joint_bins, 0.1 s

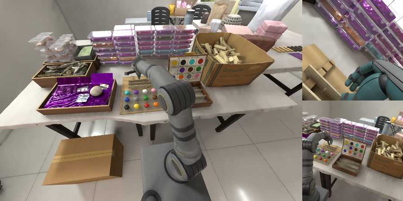R joints -21 26 -3 82 -25 33 38, 615 153 61, 12 -1 -99, 99 -4 12, 12, tips 13 27 104, 20 51 105, 6 52 105. Torso joints 309. Base. Camera 15 149 525, 62 -9 -78, -14 -99 0

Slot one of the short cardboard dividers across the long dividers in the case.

127 129 127 131 126 124 131 39 128 128 128 128 128 128 128 128 128 128 128 128 128
